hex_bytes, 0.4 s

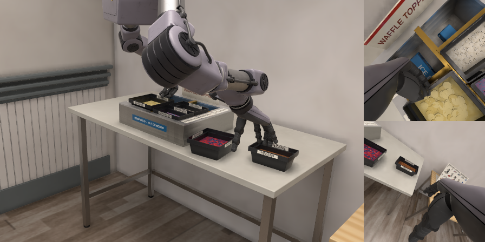R 216 413 1049, 0 100 0, 82 0 58, 96, tips 15 -12 123, 26 105 124, 5 106 125, -16 106 122, -40 102 103. L -72 492 1872, -52 72 -45, -50 -69 -52, 3, tips 14 -36 125, 21 -53 125, 5 -56 126, -11 -50 122, -29 -51 110. Base. Camera 1427, 1 31 95, 100 -4 0

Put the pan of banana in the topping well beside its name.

8008008008008008000008008008008008008008008008008008008008008008008097AC850800800800FFF800800800800800800800800800800800800800800800800800800
